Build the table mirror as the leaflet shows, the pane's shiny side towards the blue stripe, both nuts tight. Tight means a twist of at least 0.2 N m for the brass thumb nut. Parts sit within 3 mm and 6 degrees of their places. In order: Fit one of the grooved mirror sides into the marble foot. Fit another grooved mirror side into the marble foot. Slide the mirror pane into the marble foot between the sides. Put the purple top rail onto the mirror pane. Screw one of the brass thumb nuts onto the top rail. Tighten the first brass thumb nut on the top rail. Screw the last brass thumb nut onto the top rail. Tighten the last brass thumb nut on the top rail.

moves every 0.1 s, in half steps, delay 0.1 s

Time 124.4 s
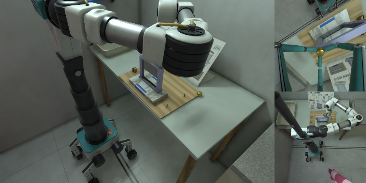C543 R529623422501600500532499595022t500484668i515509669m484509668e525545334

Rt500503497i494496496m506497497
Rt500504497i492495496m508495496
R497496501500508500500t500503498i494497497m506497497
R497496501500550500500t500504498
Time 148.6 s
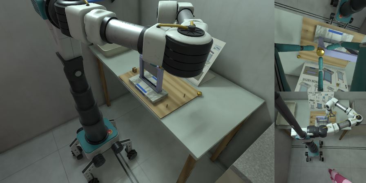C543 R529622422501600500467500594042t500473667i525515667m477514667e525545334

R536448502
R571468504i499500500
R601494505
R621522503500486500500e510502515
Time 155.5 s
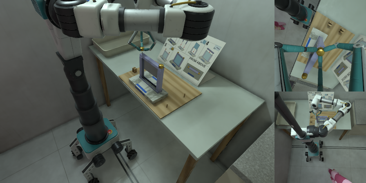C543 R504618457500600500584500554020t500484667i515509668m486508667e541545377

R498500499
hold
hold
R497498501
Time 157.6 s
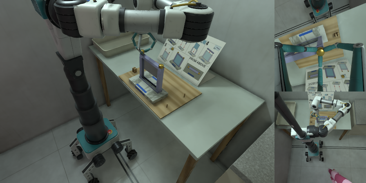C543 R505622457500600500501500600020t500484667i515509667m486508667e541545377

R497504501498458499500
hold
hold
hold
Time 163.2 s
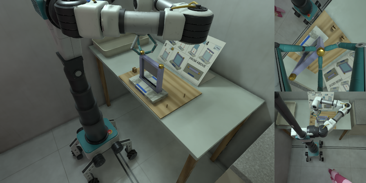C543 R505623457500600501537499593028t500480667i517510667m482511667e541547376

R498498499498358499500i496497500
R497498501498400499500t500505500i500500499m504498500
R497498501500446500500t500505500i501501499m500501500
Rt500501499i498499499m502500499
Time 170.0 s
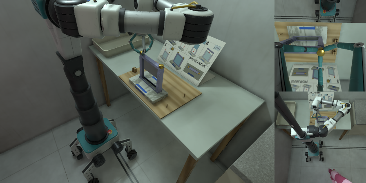C543 R505623457500600501517499599020t500485667i516508667m486509667e541547377

R496498500500646500500
R495496501500650500500t500504498i492498496m506496496
R495496501500650500500t500505498i491497496m507496496e501502491
R496498502500650500500
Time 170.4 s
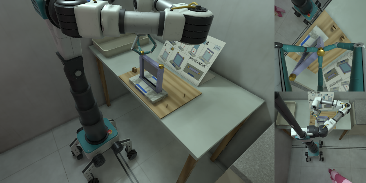C543 R504623457500600500581500559020t500485667i516508667m486508667e541547377

R496498502500650500500m508496496
R499498502500652500500
R499498502502652501500i490498496e498504487
R499496502502652501500
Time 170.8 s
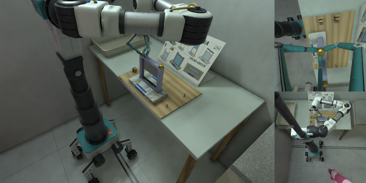C543 R504623457500600500596500473020t500485667i516508667m486508667e541548377

R499496502502650501500
R500498500500650500500
R500498500500650500500e500506488
R500498500499652502500
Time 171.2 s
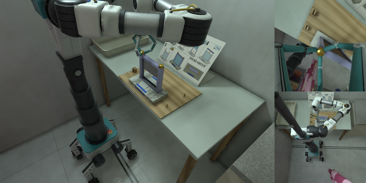C543 R504623458500600500540500408020t500485667i515508667m485508667e541549377

R501498498500652500500
R501498498500652500500e500502488
R499498497500650500500
R499498497502650501500
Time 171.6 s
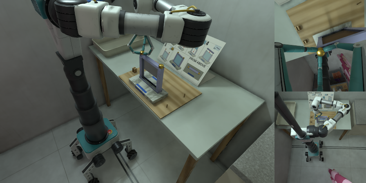C543 R505623458500600500443500418020t500485667i515508667m485508667e541550377

R499498497502650501500
R498498496500650500500e499504490
R498498496499650502500
R498498496499650502500
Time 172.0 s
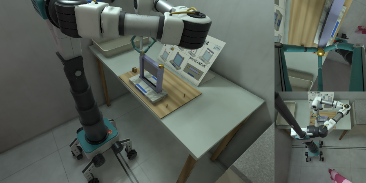C543 R505623458500600501402500482020t500485667i515509667m485508668e541551377

R496498495500650500500
R495498497500650500500e499508490
R495498497500634500500t500503499i493498497m507497497
R497498498500552500500t500501499i498499499m502499499
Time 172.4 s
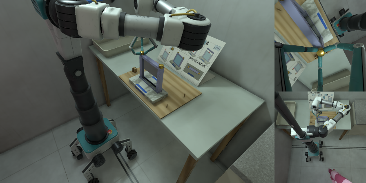C543 R505623457500600501423500564020t500485667i515509667m485509668e541552376

R496498500500456500500t500499500i501500500m499500500
R497498501500386500500t500498500m499501500e499488497
R496498502500358500500t500498500i502500500m499502500
R497496501501350498500t500497500i502501500m499502500
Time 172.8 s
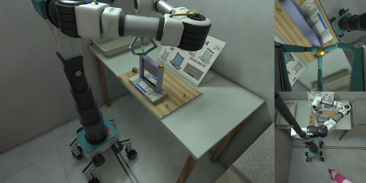C543 R505623457500600500404499526024t500483667i516510668m482510668e541551376

R496496502501350498500t500496500i503502500m497502500
R496498502501350498500i502501500m498501500
R496498502501350498500t500498500e500492493
R496498502501350498500t500499500
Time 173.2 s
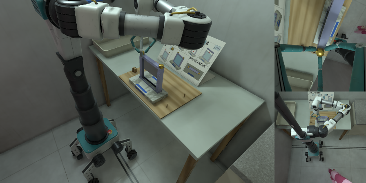C543 R505623458500600501426500432031t500479667i519511668m480511668e541551377

R495498501501350498500
R496498500499348497500
R496498500499348497500
R496498500501350498500e499488495
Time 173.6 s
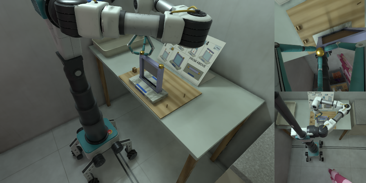C543 R505623458500600500496500400031t500479667i519511668m480511668e541550377

R496498500500350500500
R496496500500350500500
R497498501500350500500
R497498501500350500500
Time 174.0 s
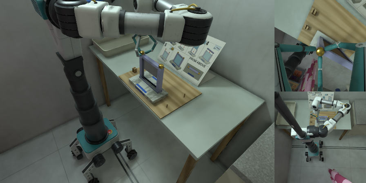C543 R504623458500600500582500443031t500479667i519511668m480511668e541548377

R496498500501350498500e499494490
R496498500501350498500
R496496500501350498500
R498498499498350499500
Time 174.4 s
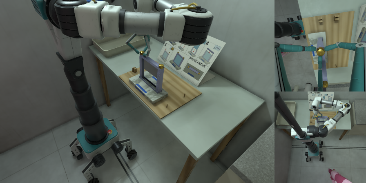C543 R504623457500600501598500518031t500479667i519511668m480511668e541548377

R498498499498350499500e500494493
R498498499498350499500
R497498501500348500500t500502501i497498500m503498500
R497498501500348500500t500504501i496497500m505497500
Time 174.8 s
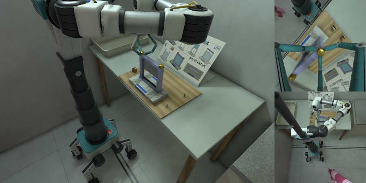C543 R505623457500600500537500593028t500480668i517510668m482510668e541547377

R498498499500358500500t500505500i496497500e499494490
R498498499501400498500t500506500i500500499m505498500
R497498501501448498500t500505499m501500499
Rt500501500i498499499m502500499
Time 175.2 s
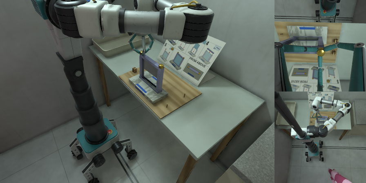C543 R505623457500600501484499599022t500485668i517510668m485508669e541546376

R495498501500496500500t500502498i494496498m505498497
Rt500504496i491495496m509496495
Rt500506496i491495496m510496495
R496498500500508500500t500503498i494497498m508498497
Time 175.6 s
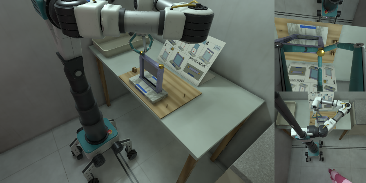C543 R505623457500600501482499598020t500486667i515509667m484508668e541546377

R496498500500550500500m508498497
R496498500500598500500
R496498500500632500500
R495498501499646502500t500504498i493497497m507496496e499502495
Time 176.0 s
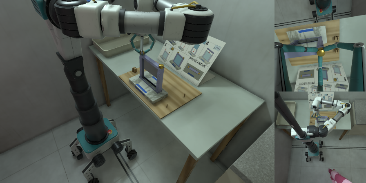C543 R505623457500600501527499596020t500485667i516508668m486509668e541547376

R495498501499650502500t500505498i491497496m508496496
R496498502499650502500t500505497m508495495
R496498502500650500500
R496498502500650500500e499504495
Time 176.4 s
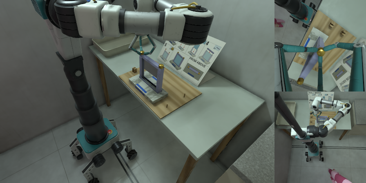C543 R504623457500600501592500539020t500485667i516508667m486508667e541548377

R499498502500652500500
R499496502500652500500
R499498502500652500500
R499496502499650502500e499504495
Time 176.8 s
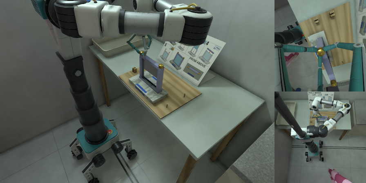C543 R504623458500600500582500443020t500485667i516508667m485508667e541549377

R500496500499650502500
R500498500500650500500
R500498500500650500500
R500498500500650500500i491499496e499504490
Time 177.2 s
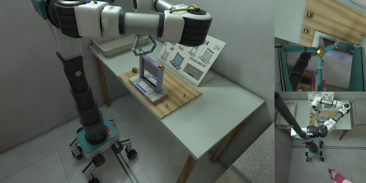C543 R504624458500600500518500402020t500485667i516508667m485508667e541550377

R501498498502652501500
R499496497500652500500
R499496497500652500500
R499498497500650500500e499504490
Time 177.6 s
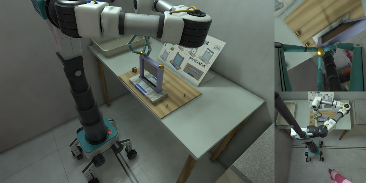C543 R505624458500600500434500425020t500485667i515509667m485507668e541551377

R498498496500650500500
R498498496500650500500
R498498496500650500500
R496498495502650501500e497502489
